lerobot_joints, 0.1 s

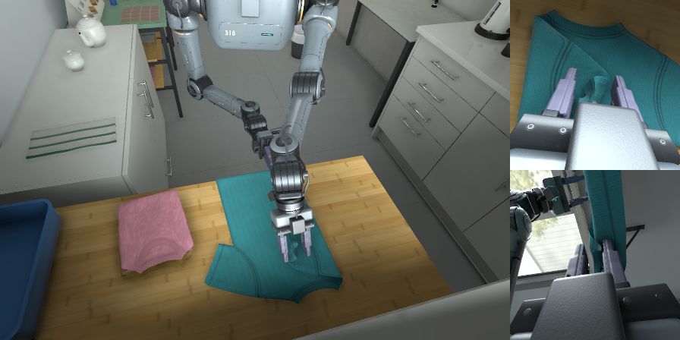R joints 0 0 -55 95 37 -5 87, 496 103 895, 95 31 0, 0 0 -100, 24. L joints 62 -8 -18 32 18 -64 19, 814 154 924, 55 18 -82, 31 -95 0, 50. Torso joints 389. Base. Camera 1103 42 1600, -63 0 -77, -4 100 3
{"right_j1.pos": 0.4, "right_j2.pos": -0.2, "right_j3.pos": -54.8, "right_j4.pos": 95.2, "right_j5.pos": 36.6, "right_j6.pos": -4.6, "right_j7.pos": 86.5, "right_grip.pos": 25, "left_j1.pos": 61.7, "left_j2.pos": -7.9, "left_j3.pos": -18.3, "left_j4.pos": 32.3, "left_j5.pos": 17.7, "left_j6.pos": -63.6, "left_j7.pos": 19.0, "left_grip.pos": 53, "t1.pos": 388.6, "forward.pos": 0.0, "left.pos": 0.0, "turn_left.pos": 0.0}

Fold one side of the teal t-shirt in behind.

{"right_j1.pos": -0.4, "right_j2.pos": 0.3, "right_j3.pos": -55.0, "right_j4.pos": 96.2, "right_j5.pos": 36.9, "right_j6.pos": -4.5, "right_j7.pos": 86.2, "right_grip.pos": 25, "left_j1.pos": 62.3, "left_j2.pos": -8.2, "left_j3.pos": -18.4, "left_j4.pos": 31.3, "left_j5.pos": 17.7, "left_j6.pos": -63.3, "left_j7.pos": 19.3, "left_grip.pos": 53, "t1.pos": 388.6, "forward.pos": 0.0, "left.pos": -0.1, "turn_left.pos": 0.0}
